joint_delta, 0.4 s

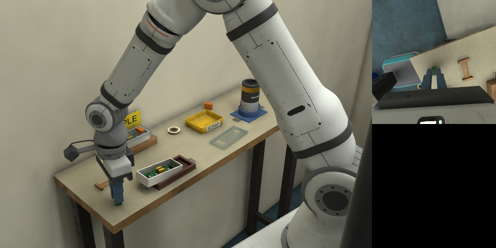R joints -32 29 117 0 35 -51, 455 249 27, 0 0 -100, 99 -12 0, 11. Torso joints 429. Base. Camera -256 561 654, 70 -51 -50, -59 -81 -1

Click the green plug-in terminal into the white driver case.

R500489498500513500489 B500500500
